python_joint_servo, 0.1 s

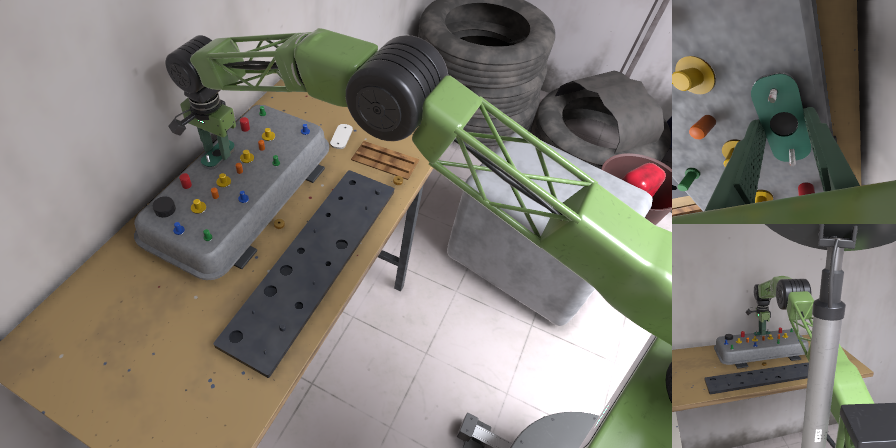R joints -11 65 46 0 70 -93, 1129 212 94, -1 -1 -100, 97 25 -1, 40. Torso joints 624. Camera 302 666 933, 44 -46 -77, -72 -70 0
arm.servo_j([-0.197, 1.134, 0.796, -0.004, 1.219, -1.624])
arm.gripper.move(0.040)
torso.move(0.624)

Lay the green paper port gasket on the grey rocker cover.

arm.servo_j([-0.197, 1.135, 0.795, -0.004, 1.218, -1.624])
arm.gripper.move(0.052)
